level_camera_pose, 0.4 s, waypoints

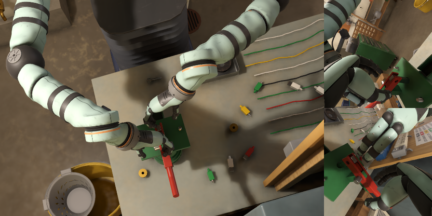R -114 1006 217, -1 96 -29, 98 6 17, 40, tips 12 13 104, 20 66 105, 5 66 105. L -88 995 301, 3 95 -31, 95 7 30, 41, tips 12 -13 105, 20 -66 106, 6 -66 105. Base. Camera 1303, -9 94 32, 100 9 0
R471752304499596471598506517040t500500500i500500500m500500500 L478749325503595469595507530041t500500500i500500500m500500500 B500500500

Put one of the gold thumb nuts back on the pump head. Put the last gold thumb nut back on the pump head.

R450766304496599487597501477041t500499500 L496761331506597478578509562042t500501500
